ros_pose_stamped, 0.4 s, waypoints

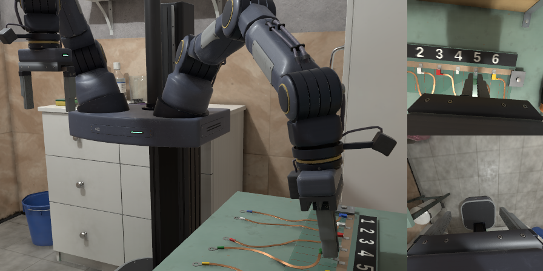R 445 12 201, 0 0 -100, 0 -100 0, 110. L 538 626 28, 0 17 -98, 100 0 0, 9. Camera 1097 670 295, -90 -39 -19, -40 92 -1
right_pose: {position: {x: 0.4453, y: 0.0121, z: 0.2008}, orientation: {x: 1.000, y: 0.000, z: -0.001, w: 0.001}}
right_gripper: {position: 0.1100}
left_pose: {position: {x: 0.5381, y: 0.6256, z: 0.0283}, orientation: {x: -0.704, y: -0.705, z: -0.062, w: 0.063}}
left_gripper: {position: 0.0088}

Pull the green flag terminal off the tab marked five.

right_pose: {position: {x: 0.4454, y: 0.0129, z: 0.2011}, orientation: {x: 1.000, y: 0.000, z: -0.001, w: 0.000}}
left_pose: {position: {x: 0.5127, y: 0.6271, z: 0.0355}, orientation: {x: -0.704, y: -0.705, z: -0.061, w: 0.063}}
left_gripper: {position: 0.0000}
